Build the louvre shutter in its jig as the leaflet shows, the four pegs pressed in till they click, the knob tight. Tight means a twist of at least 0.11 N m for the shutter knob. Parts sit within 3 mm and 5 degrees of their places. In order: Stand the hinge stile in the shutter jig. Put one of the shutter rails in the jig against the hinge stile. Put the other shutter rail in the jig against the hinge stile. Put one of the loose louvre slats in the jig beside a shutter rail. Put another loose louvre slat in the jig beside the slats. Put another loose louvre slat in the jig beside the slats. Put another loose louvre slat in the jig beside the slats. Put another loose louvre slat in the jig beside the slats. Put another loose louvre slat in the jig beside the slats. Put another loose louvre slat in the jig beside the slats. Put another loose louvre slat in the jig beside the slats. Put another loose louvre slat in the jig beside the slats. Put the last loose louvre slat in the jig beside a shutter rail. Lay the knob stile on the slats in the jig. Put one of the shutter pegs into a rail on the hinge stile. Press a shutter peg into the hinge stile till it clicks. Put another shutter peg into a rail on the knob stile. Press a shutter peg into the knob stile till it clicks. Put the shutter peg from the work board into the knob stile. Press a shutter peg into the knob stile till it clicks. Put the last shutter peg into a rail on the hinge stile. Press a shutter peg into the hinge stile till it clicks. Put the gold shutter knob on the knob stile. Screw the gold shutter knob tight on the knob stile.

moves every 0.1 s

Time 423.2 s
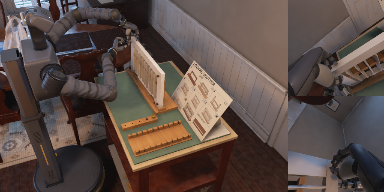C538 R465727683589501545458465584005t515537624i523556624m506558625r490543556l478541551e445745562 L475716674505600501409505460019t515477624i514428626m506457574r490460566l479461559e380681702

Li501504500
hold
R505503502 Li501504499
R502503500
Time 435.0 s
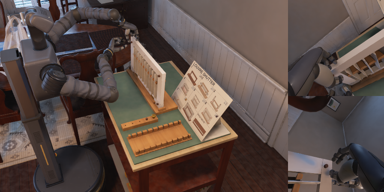C538 R459725677590501544459466585023t515528624i524566626m506566625r490540566l479539560e447744559 L474716673505600501409505460022t515477624i514423627m506457574r490460566l479461559e379681702

R504503502t500501500i500499500 Li500495500
R498502499 L503520505i500496500
R493503494499500502500e503500495 Li500496501
R495506479495499507500e511496482 Li500497501
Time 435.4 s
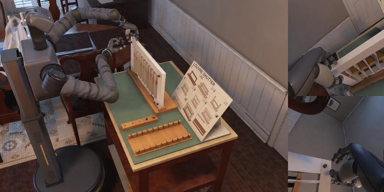C538 R456726674590504544460466585022t515528624i524565626m506566625r490540566l479539560e448744558 L474716673505600501409505460021t515477624i515425626m506457574r490460566l479461559e379681702

R502510464491499511500e517492467 Li500497501
R510513455489499514500e519489459 Li500498500
R515515454489499515500e518487456 Li500498500
R517516455489500515500e516485455 Li500499500
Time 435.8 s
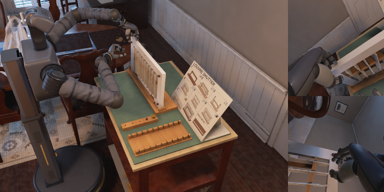C538 R459731654586528543464472589022t515528624i524565626m506566625r490540566l479539560e456740542 L474716674505600501409505460021t515477624i515426626m506457574r490460566l479461559e379682702

R518516456489501515500e513483454
R519516456489501515500e509482455 Li500500501
R519517456490501515500e506481454
R518518456490502515500e504479455 Li500501501
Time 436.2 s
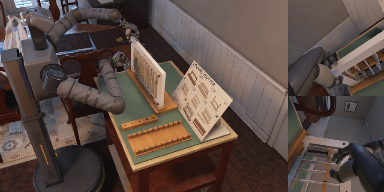C538 R466739634578551536470479593022t515528624i524565626m506566625r490540566l479539560e460732522 L474716674505600501409505460020t515477624i515427625m506457574r490460566l479461559e379682702

R519518457490502515500
R519518457490501515500 Li500501501
R519518457490501515500 Li500501501
R519519457490501516500
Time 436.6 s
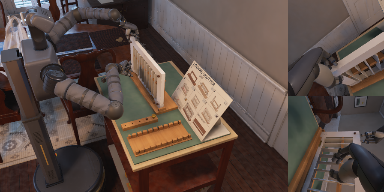C538 R473747614565571526476487596022t515528624i524565626m506566625r490540566l479539560e459723503 L474716674505600501409505460018t515477624i515431625m506457574r490460566l479461559e379682702

R520520458491501516500
R520519458491500515500
R520520458491499515500 Li499495501
R521519458492499516500
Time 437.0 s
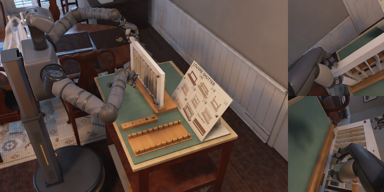C538 R480755594548586516477495597022t515528624i524565626m506566625r490540566l479539560e454715487 L474716674504600501409504460017t515477624i515433625m506457574r490460566l479461559e379682702

R521520457492499516500 Li499494501
R521520457492498516500 Li499493502
R521520458492497516500
R522519458493496515500 Li500492502
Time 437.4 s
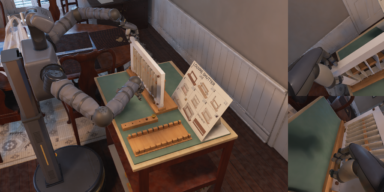C538 R488763575527596507474500597022t515528624i524565626m506566625r490540566l479539560e449712479 L474716674504600501409504460018t515477624i515431625m506457575r490460566l479461559e379682702

R523519459494495515500 Li500493501
R524521459495494516500e502502503 Li500493501
R524521461495494515500
R520520470496495512500 Li500498501
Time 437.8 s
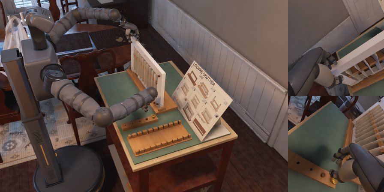C538 R496771556505600502466500594022t515528624i524565626m506566625r490540566l479539560e450713480 L474716674505600501409505460020t515477624i515427626m506457575r490460566l479461559e379681702

R513520482498496509500
R508513492499497504500 Li500499501
R504506499499499501500 Li500500501
hold
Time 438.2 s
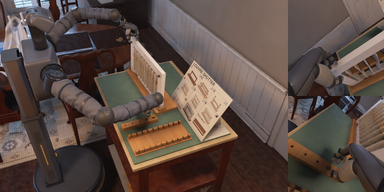C538 R498776553500600501463499593022t515528624i524565626m506566625r490540566l479539560e451716483 L474716674505600501409505460020t515477624i515427626m506457574r490460566l479461559e379681702

Li500500501
R502502502
R503508502499500500500 Li500501500
R502514502
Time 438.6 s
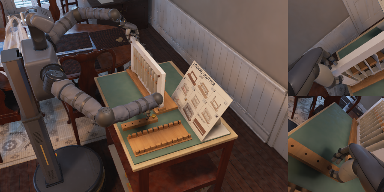C538 R498777553500600500463500593022t515528624i524565626m506566625r490540566l479539560e451716483 L474716674505600501409505460019t515477624i515428626m506457574r490460566l479461559e379681702

R502517503499500500500 Li500501500
R502515503
R502512502
R502509502
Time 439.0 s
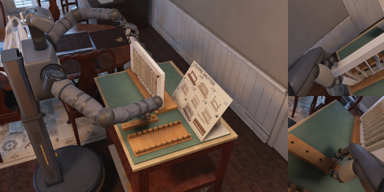C538 R498783553500600499463501593022t515528624i524565626m506566625r490540566l479539560e451718484 L474716674504600501409504460017t515477624i515433624m506457574r490460566l479461559e379682702

R502506502 Li499495502
Li499494502
Li499493502
Li499492502
Rt500504500i500495500m500497501
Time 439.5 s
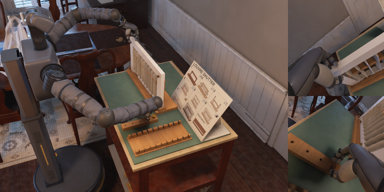C538 R498783553500600500463500593021t515529624i524565626m506566625r490540566l479539560e451719484 L474716674504600501409504460018t515477624i515432625m506457574r490460566l479461559e379682702

Rt500505500i500494500m500491501 Li499492502
Rt500505500i500493499m500495500
R503503501t500505500i500494499m500494499
Rt500504500 Li500495502
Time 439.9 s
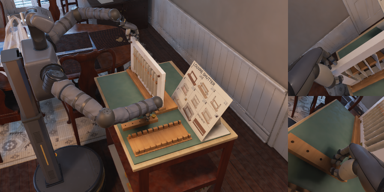C538 R498783553500600500464501593008t515534625i524557625m506558625r490540566l479539560e451719484 L474716674505600501409505460020t515477624i514427626m506457575r490460566l479461559e379681702

Rt500503499m500497499
Rt500507497i499497499m500496498r500500497l500500498 Li500498501
Rt501512496i498495498m500494498 Li500499501
Rt501511496r500500497l501500497
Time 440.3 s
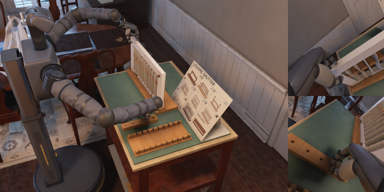C538 R498783553500600499463501593005t515536624i523556625m506557625r490540563l479539558e451719484 L474716674505600501409505460020t515477624i515427626m506457574r490460566l479461559e379681702

Ri499495498m500494498r500500497l501501497 Li501500500
Li501501500
R503499502r500500497l500500498
R502497502r500500497l500500498 Li500501500
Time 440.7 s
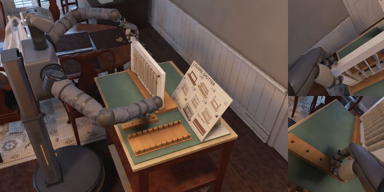C538 R498783553500600499463501593005t515536623i524556625m506556625r491540560l479539555e451719484 L474716674505600501409505460019t515477624i515428626m506457574r490460566l479461559e379682702

R502493502 Li500501500
R503490502r500501497l500501498
R503486502
R501484505500499499500
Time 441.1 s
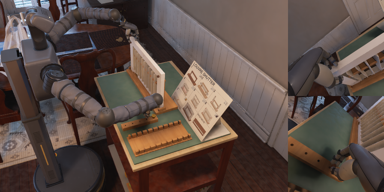C538 R498778553500600499463501593005t515536623i524556625m506556625r491541558l479540553e451717483 L474716674504600501409505460017t515477624i515433624m506457574r490460566l479461559e379682702

R494486520500496493500r499501499l500501498e500491497
R486491538501493487500e502492500 Li500495502
R482496549501492484500 Li500494502
R481501552500492483500r500501499 Li499493502
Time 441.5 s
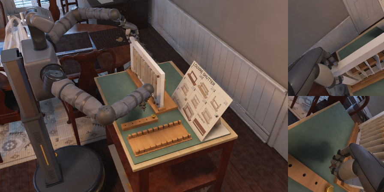C538 R493773566517599501456506590005t515536623i524556625m506556625r490542557l478541551e452714484 L474716674504600501409504460017t515477624i516433625m506457574r490460566l479461559e379681702

R481503553500492483500 Li499493502
R482504553500492483500 Li499493502
R482504554500493483500 Li499493502
R481505554499493482500e515504532 Li499493502
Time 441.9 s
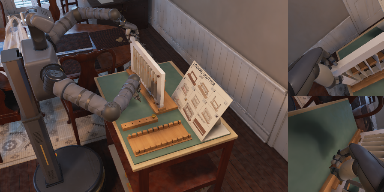C538 R483774591544589505449521584005t515536623i524556625m506556625r490542556l478541551e457717493 L474716674504600501409504460019t515477624i515429625m506457574r490460566l479461559e379681702

R482505554499493482500e515505537
R483505553499493482500e514507542
R483505553499494482500e511512546
R483505554499494482500e508513549 Li500498501
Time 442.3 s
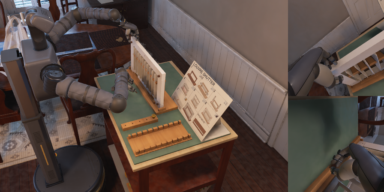C538 R475775613566574509449536578005t515536623i524556625m506556625r490542556l478541551e463720511 L474716674505600501409505460020t515477624i514427626m506457575r490460566l479461559e379682702

R483506553499494482500 Li500499500
R484507553500494482500 Li501500500
R484507553500494482500
R485506552500493482500 Li500501501
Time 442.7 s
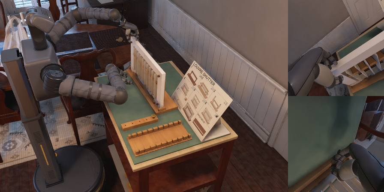C538 R467776636583554516454549574005t515536623i524556625m506556625r490542556l478541551e463726535 L474716674505600501409505460020t515477624i515428625m506457575r490460566l479461559e379681702

R486507552500493482500m499494497r500501500
R487508552501493482500
R488508552501493482500
R489508552501492483500e480506546 Li500499500
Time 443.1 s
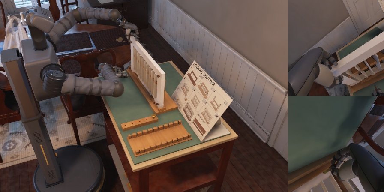C538 R461777659592530526461559571004t516537623i524556625m505556625r490543556l478541551e456731556 L474716674505600501409505460019t515477624i515430626m506457574r490460566l479461559e379681702

R492508553502491483500e476512541 Li500499500
R497508551503491484500e471523532 Li500499500
R504508541502493487500e473524521
R510507529501495491500e480517513
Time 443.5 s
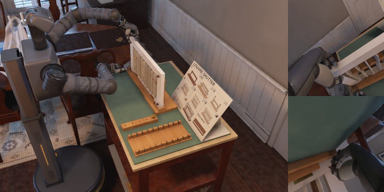C538 R458778678592509537466564569004t516537623i524556625m505556625r490543556l478541551e444738571 L474716674504600501409504460017t515477624i515433624m506457574r490460566l479461559e379681702

R510506515501497496500t500509497e490509505 Li500495502
Re498504500
Li499494502
R505503500499499500500 Li499493502
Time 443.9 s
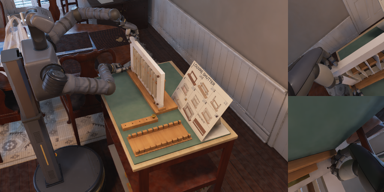C538 R460779681592506539466564569004t515537623i524556625m505556625r490543556l478541551e442741573 L474716674504600501409504460017t515477624i515433624m506457574r490460566l479461559e379682702

hold
Li499493502
Li499493502
Li499493502
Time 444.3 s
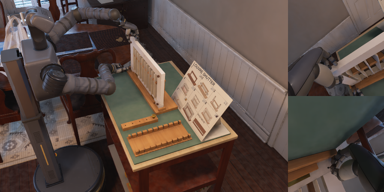C538 R460779681592506540466564568004t515537623i524556625m505556625r490543556l478541551e442740572 L474716674504600501409504460019t515477624i515430625m506457574r490460566l479461559e379682702

R503503502
R503504502
hold
Li500498501
Li500499501
hold
R503502503 Li501500501
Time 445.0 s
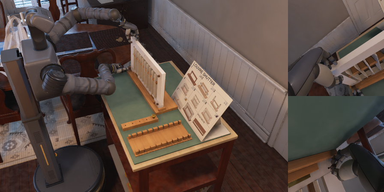C538 R460779681592506540466564568004t515537623i524556625m505556625r490543556l478541551e442741572 L474716674505600501409505460020t515477624i514427626m506457575r490460566l479461559e379682702

R505502503500500501500e498503500
R506502504500500502500e497505498 Li501501500
R506503503e496507498 Li500501500
Rt499508497e497505499 Li500502500
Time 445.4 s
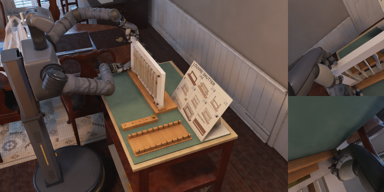C538 R461779681592508540465564569004t515537623i524556625m505556625r490543556l478541551e441742572 L474716674505600501409505460019t515477624i515428626m506457574r490460566l479461559e379681702

R504502502
hold
hold
hold
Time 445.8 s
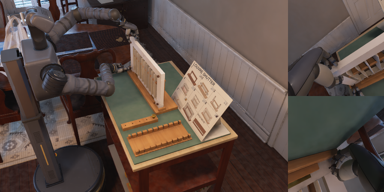C538 R462779682592508540465564569004t515536623i524556625m505556625r490543556l478541551e441743572 L474716674505600501409505460017t515477624i515433625m506457574r490460566l479461559e379681702

Li500496501
Li500495501
R501502501 Li499494501
hold
Li499493502
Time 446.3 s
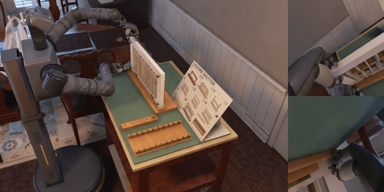C538 R461779681592507540465564569004t515536623i524556625m505556625r490543556l478541551e441743572 L474716674504600501409504460017t515477624i515432624m506457575r490460566l479461559e379681702

hold
Li499493502
R503502502 Li499493502
Li499493502
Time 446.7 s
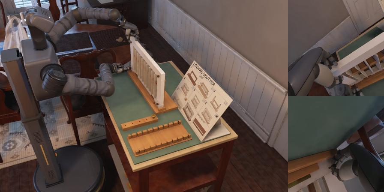C538 R462779681592508540465564569004t515536623i524556625m505556625r490543556l478541551e441743572 L474716674504600501409504460019t515477624i515430625m506457575r490460566l479461559e379681702

hold
R504502503
hold
R505503503 Li500498501
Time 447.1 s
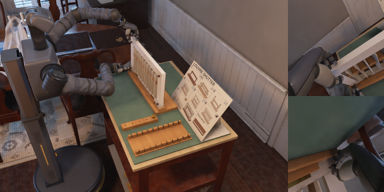C538 R462779682592507540465564569004t515536623i524556625m505556625r490543556l478541551e441743572 L474716674505600501409505460020t515477624i514427626m506457575r490460566l479461559e379681702

R505503503 Li501499501
R505502503
R505503503 Li501500501
R505503502 Li500501500
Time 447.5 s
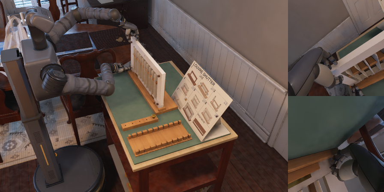C538 R463779682592507540465564569004t515536623i524556625m505556625r490543556l478541551e440742572 L474716674505600501409505460020t515477624i515427626m506457575r490460566l479461559e379681702

R504503502 Li500501500
Rt501508498i499495498 Li500501500
Li500501500
hold
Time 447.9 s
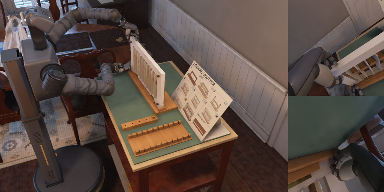C538 R463779682592507540465564569004t515536624i524556624m505556624r490543556l478541551e440742573 L474716674505600501409505460018t515477624i515430625m506457574r490460566l479461559e379681702

Li500500501
hold
Li500496502
Li500495502
Rt501514496i498493498m500492496 Li500494502
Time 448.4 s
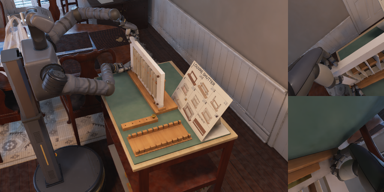C538 R463779682592507540465564569004t515536624i524556624m505556624r490543556l478541551e440742572 L474716674504600501409504460017t515477624i516433625m506457574r490460566l479461559e379681702

Rt502517494i498491497m500491495
R504503502t502517494 Li499493502
R506503503m500490495
R507503503 Li499493502
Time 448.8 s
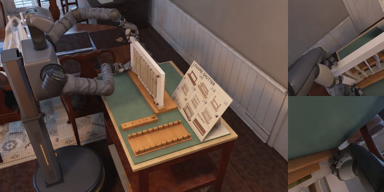C538 R464779683591507540465564569003t515537624i524555625m506555624r490543556l478541551e440742573 L474716674504600501409505460018t515477624i515430626m506457574r490460566l479461559e379681702

R508503503 Li499493501
R510503504
R511503504 Li500497500
R510503504
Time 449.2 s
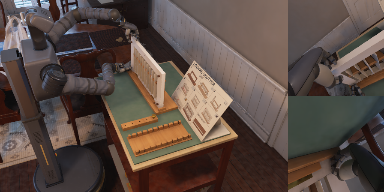C538 R465780683591507540465564569003t515536624i524555625m506555624r490543556l478541551e440742573 L474716674505600501409505460021t515477624i514426626m506457575r490460566l479461559e379682702

Li501501501
R506502502 Li500502501
R504502501
R503503501 Li500503500
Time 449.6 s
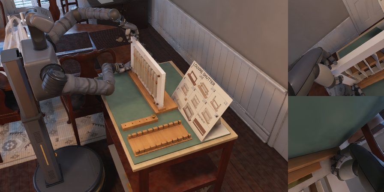C538 R465779683591507540465564569003t515537624i524555625m506556625r490543556l478541551e440742573 L474716674505600501409505460020t515477624i515427626m506457574r490460566l479461559e379682702

Li501503500
Li501503500
Li501502500
hold
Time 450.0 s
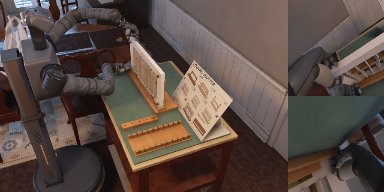C538 R465780683591507540465564569003t515537624i524555625m506555624r490543556l478541551e440742573 L474716674505600501409505460017t515477624i516433624m506457574r490460566l479461559e379682702

hold
Li499497502
Rt501509497i499495498m500495497 Li499496502
Rt500501500i500499500m500499500 Li499495502
Rt500499500i500501500m500501500 Li499494502
